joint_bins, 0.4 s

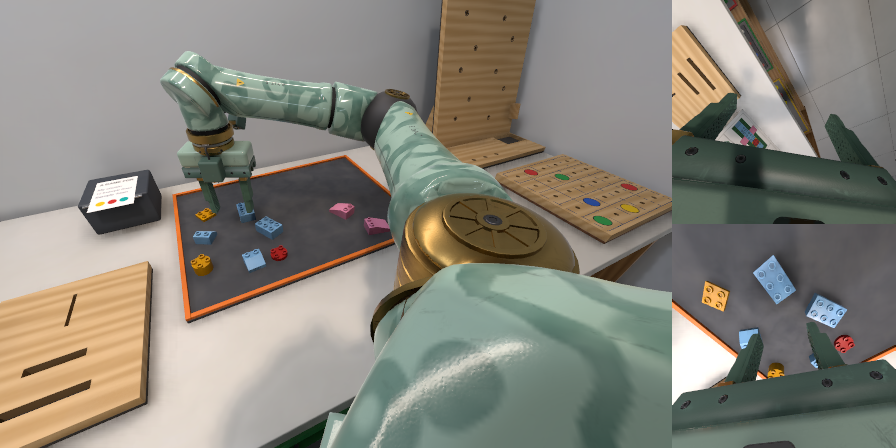R joints 111 75 -78 101 -133 125 53, 526 -443 74, 0 0 -100, -95 -31 0, 55. L joints 151 29 -100 98 163 -116 106, 511 110 236, 1 0 -100, 0 100 0, 110. Torso joints 112. Base. Head -73 39. Camera 207 -82 389, 23 -74 -64, -96 -29 0

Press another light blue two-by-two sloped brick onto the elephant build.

116 94 130 104 123 116 157 127 128 128 128 128 128 128 128 255 128 128 128 128 128 128
